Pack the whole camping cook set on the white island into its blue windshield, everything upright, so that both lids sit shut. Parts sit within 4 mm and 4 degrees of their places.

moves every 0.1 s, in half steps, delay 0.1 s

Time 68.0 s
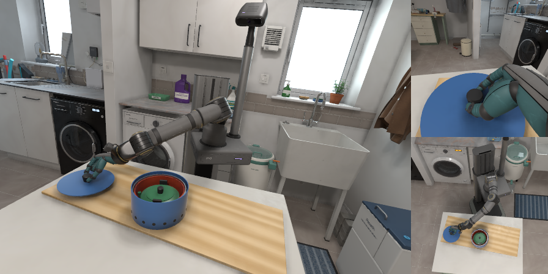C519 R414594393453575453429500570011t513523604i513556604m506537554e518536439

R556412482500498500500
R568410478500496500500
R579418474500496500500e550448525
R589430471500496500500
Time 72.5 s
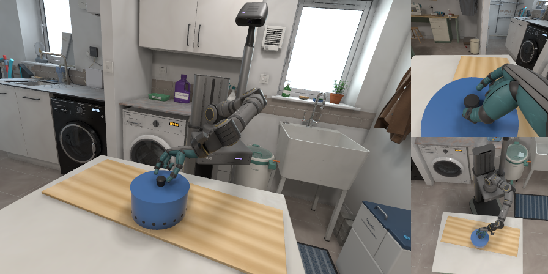C519 R480569374459575448422501563030t513510604i513569605m506537562e554521455

R517400560
R514420555
R508444539
R503472520
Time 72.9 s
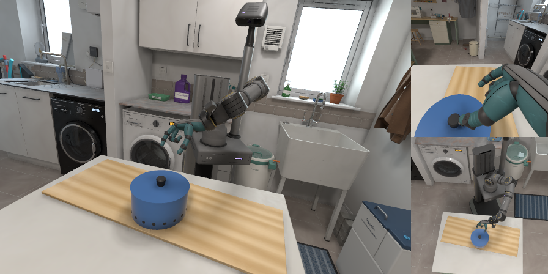C519 R483552384459575448422501562040t513503604i513576605m506537562e556511465

hold
R500498502
hold
hold
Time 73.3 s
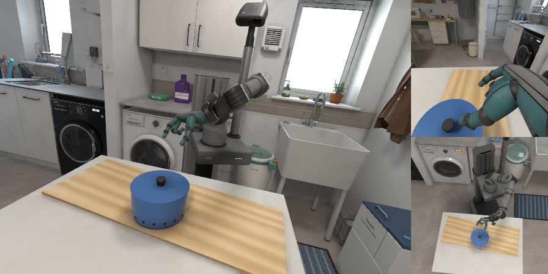C519 R483550386459575448422501563040t513503604i513576605m506537562e557510466

hold
R498500498
hold
hold
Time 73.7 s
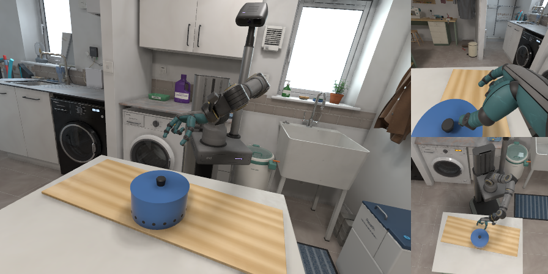C519 R483550386459575448422500563040t513503604i513576605m506537562e557510466

hold
hold
hold
hold
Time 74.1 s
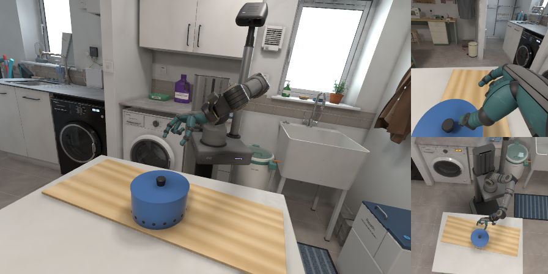C519 R483550386459575448422500563040t513503604i513576605m506537562e557510466

done
